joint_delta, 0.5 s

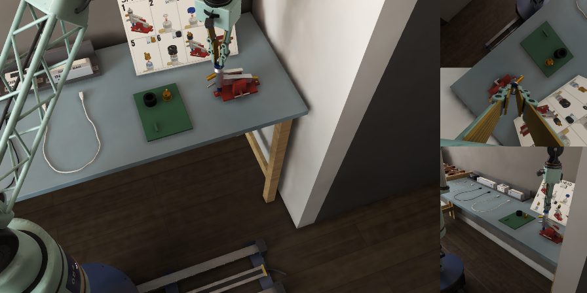R joints -34 44 81 0 55 170, 768 501 195, -1 0 -100, -69 73 1, 16. Torso joints 156. Base. Camera 467 -473 1210, 16 52 -84, 95 -31 -1

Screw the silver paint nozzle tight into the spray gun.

R500498504499494475510 B500500500
